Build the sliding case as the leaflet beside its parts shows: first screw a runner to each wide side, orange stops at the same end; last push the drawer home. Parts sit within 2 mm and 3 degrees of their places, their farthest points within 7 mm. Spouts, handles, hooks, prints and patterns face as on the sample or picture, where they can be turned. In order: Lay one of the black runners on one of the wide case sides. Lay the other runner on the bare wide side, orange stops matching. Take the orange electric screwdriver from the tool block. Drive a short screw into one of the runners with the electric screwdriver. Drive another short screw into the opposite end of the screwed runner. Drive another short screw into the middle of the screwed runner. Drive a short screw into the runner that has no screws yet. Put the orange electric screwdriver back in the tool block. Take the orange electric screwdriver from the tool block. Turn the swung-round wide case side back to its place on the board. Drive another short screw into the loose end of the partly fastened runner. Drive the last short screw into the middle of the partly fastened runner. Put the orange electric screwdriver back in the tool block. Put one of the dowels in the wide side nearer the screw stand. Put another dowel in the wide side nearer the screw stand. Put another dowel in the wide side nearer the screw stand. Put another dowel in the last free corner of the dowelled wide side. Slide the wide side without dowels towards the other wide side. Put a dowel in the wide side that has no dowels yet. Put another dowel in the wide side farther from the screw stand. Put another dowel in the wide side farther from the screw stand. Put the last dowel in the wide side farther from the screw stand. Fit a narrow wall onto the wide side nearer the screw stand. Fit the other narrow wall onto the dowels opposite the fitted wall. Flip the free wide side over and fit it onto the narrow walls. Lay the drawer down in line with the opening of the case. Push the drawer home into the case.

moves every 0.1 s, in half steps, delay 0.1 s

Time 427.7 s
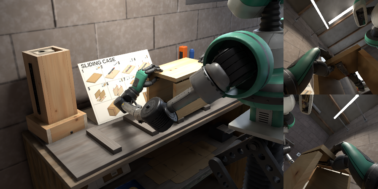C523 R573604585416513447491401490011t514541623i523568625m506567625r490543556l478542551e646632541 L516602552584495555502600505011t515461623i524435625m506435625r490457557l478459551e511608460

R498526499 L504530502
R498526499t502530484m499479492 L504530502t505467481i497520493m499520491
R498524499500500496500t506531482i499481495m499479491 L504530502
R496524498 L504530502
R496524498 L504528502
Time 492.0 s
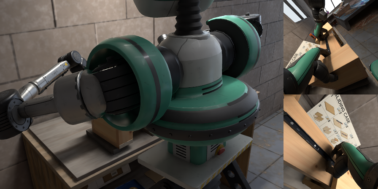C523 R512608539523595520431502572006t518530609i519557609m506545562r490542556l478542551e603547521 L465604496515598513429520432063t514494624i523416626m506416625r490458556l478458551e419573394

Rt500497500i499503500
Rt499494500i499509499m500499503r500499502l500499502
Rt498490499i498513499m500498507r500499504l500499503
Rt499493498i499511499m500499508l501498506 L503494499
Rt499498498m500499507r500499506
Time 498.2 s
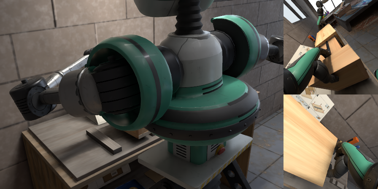C523 R579607594506600505433500574022t516521606i517572608m506543574r490540566l479540559e626564498 L484604514516598512429520432063t515498624i524420625m506420625r490457556l478458551e428572416

L561496551
L560496550
L556496548
L552496543
L547496539
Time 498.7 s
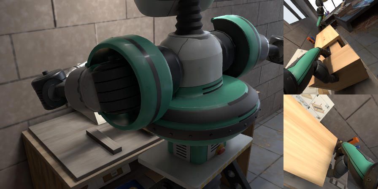C523 R579607594506600505432500574022t516521606i517573608m506543574r490540566l479540559e626564498 L498604526517598511429520432063t515498624i524420625m506420625r490457556l478458551e437571428

L542496536
L538496531
Rt505499501 L532498526e518498517
L528498519e513496514
L519496512506500494500
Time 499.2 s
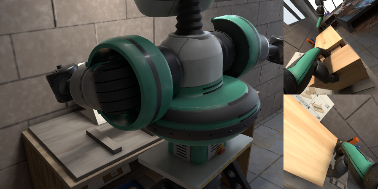C523 R579607594506600505432500574022t516521607i517572608m506543574r490540566l479540559e626565498 L506604533516598512429520432063t515498624i524420625m506420625r490457556l478458551e444569436

hold
Rt505500500
hold
Lt502463495i499511498m500511497
L506496501505500496500t501487500i500504499m500504499
L504498500502500496500t500501500i500499500m500499500e497492501
L503500499501500498500t500501500i500499500m500499500e496486500
L498500495t500501500i500498500m500498500e492488498
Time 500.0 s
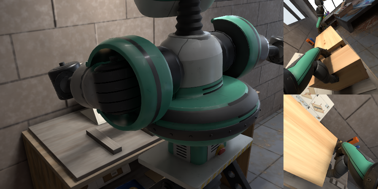C523 R579607594506600505432500574022t517521607i517572608m506543574r490540566l479540559e626565498 L507604534516598512429520432066t515501624i524420625m506420625r490457556l478458551e445567437

L489492490510502494500i500497500m500497500
L482484486519502490500t501502500i500492500m500492500r500501501l500501501
L481480488525502482500t501503500i500489500m500489500r500502504l500500503
Ri500501500 L486480488525502475500t500501500i500491500m500491500r500501504l500501504
L488482489525500470500t500497501r500501507l501502506
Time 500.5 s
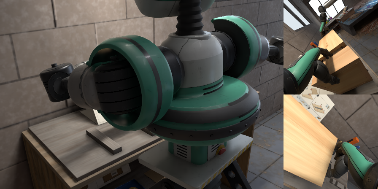C523 R579607594506600505432500573022t518521607i517572608m506543574r490540566l479540559e626565498 L506601533523595522430532436078t515504624i524411625m506411625r490458557l478458552e440569432

Rt503501500 L489486490525500470500t500495501
L489490492523500474500r500501505l501501502
L492492494520500479500r500500502l500500502
Rt502501500 L503496504512500486500r500500502
L513498514r500500501
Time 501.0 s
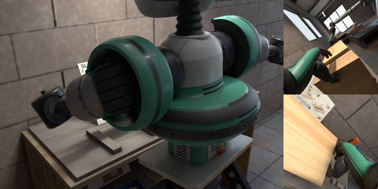C523 R579607594506600505432500573022t518521607i517573608m506543574r490540566l479540559e626565498 L503597532544580541441560446079t515501625i524407625m506407625r490460565l478460558e437583422

L522498518t500498500l501500501
L528500524t499493500
Rt502500500 L532502526t499488501
Ri500499500 L537504529t499485502
L537502529t499483502
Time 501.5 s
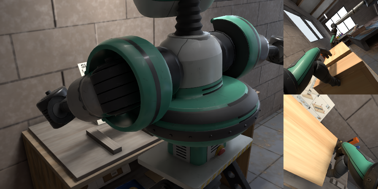C523 R579607594506600505432501573022t517522606i516573608m506543574r490540566l479540559e626565498 L506596535545579542442562446089t516510623i524407625m506407625r490460566l479460560e441583426

L538500527504500497500t499481501
L533498522t499479501
L528498519t499478501
Ri501499499 L522498514t499480500
Rt503500499 Lt499480500
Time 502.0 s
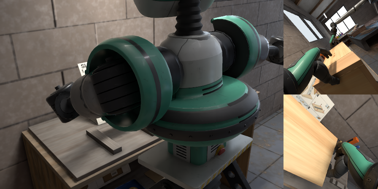C523 R579607594506600505432500574022t516521606i516573608m506543574r490540566l479540559e626565498 L512596540544579542442561446084t515505624i524407625m506407625r490460566l479460560e445582431

Lt499479500
Lt500478500
Rt503500500 Lt500477500
L511498501t500476500
R491500495 L507498499501500498500
L505496498500500500500t500476500
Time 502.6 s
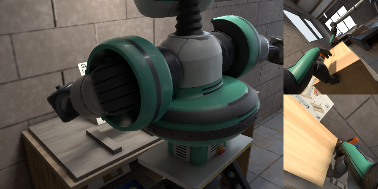C523 R579607594506600505433500574022t516521606i517573607m506543574r490540566l479540559e626565498 L512597541544579542442561446081t514502624i524407625m506407625r490460566l479460560e445582431

L504496497
L492494489t501477499
Rt504500501 L479492475
Ri500499501 L468486458t502482500
R496498498 L461482445t501491500
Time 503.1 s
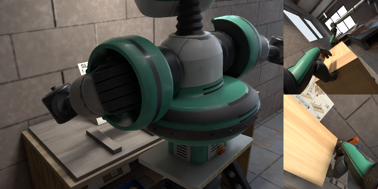C523 R579607594505600505433500574022t517521606i517572607m506543574r490540566l479540559e626565498 L509596537544579542442561446063t515484624i524407625m506407625r490460566l479460560e442582428

R515494510501500498500 L462474439t500508501
R535484523500502500500 L468468440t500518501
R548458521t499500500i500501500 L476470447t500518500
R548436507t497500500 L482474457
R541428499 L486478466
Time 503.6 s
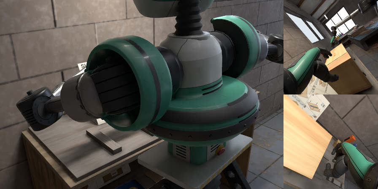C523 R586601598505600504433500574021t519521607i517572608m506543574r490540566l479540559e625563500 L501589523544579543442561446075t515496625i524407625m506407625r490460566l479460560e431580416

R534434495 L490482472t500502500
R524446497e496498507 L492490485
R517460498e496502503
R510480498 L500500500
hold
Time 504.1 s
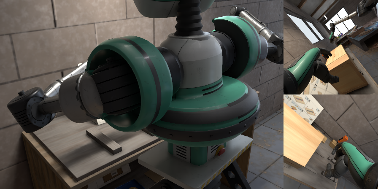C523 R593587597505600505433500574022t517521607i517573608m506543574r490540566l479540559e625563500 L498586518544579542442561446078t515500624i524407625m506407625r490460566l479460560e427578411

hold
hold
R498498499
hold
R499498502 L500502500
L499504502
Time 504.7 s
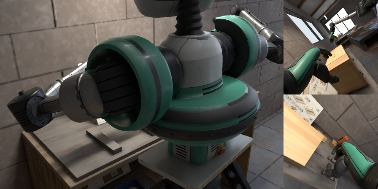C523 R593587597505600504433500574022t517521607i517573608m506543574r490540566l479540559e625563500 L499586518544579542442561446078t515500624i524407625m506407625r490460566l479460560e427578411

R497500501
R498500499
hold
hold
hold
